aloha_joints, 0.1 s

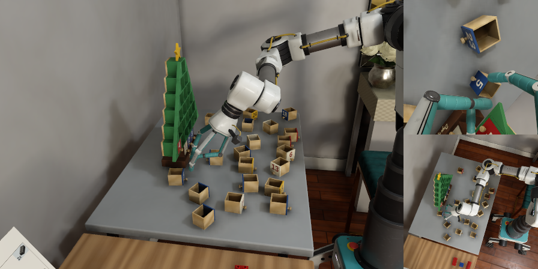R joints 77 16 -94 101 43 -82 86, 661 77 67, 50 3 -86, 86 5 50, 57, tips 0 30 179, 33 18 199, -33 19 200. Torso joints 327. Camera 515 976 653, 12 -88 -47, -99 -12 -5
[1.343, 0.282, -1.641, 1.761, 0.744, -1.432, 1.504, 0.33, 0.000, 0.030, 0.179, 0.033, 0.018, 0.199, -0.033, 0.019, 0.200, 0.327]

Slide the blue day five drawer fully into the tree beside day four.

[1.337, 0.280, -1.644, 1.733, 0.741, -1.405, 1.482, 0.33, 0.000, 0.029, 0.180, 0.033, 0.019, 0.200, -0.033, 0.020, 0.199, 0.327]
